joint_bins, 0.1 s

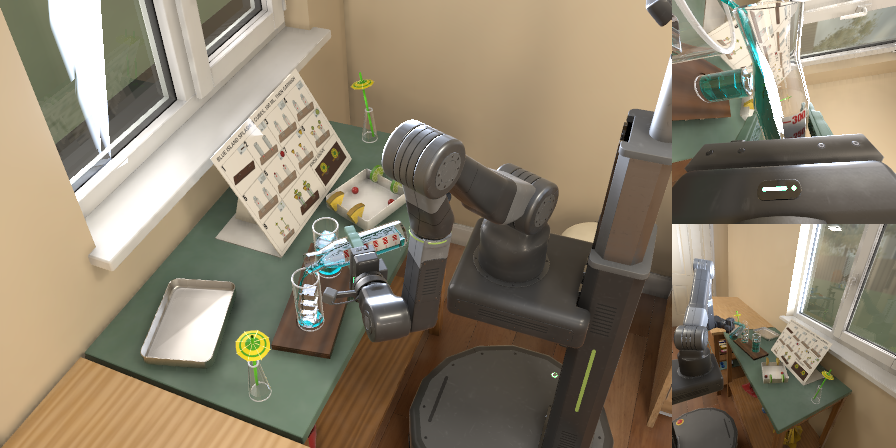R joints -70 55 116 -61 94 -94, 369 182 181, 65 -76 -1, -5 -6 100, 57. Torso joints 469. Base. Camera -104 1158 1220, 34 -66 -67, -91 -41 -6

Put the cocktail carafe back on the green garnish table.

128 128 128 128 129 126 108 128 128 128 128
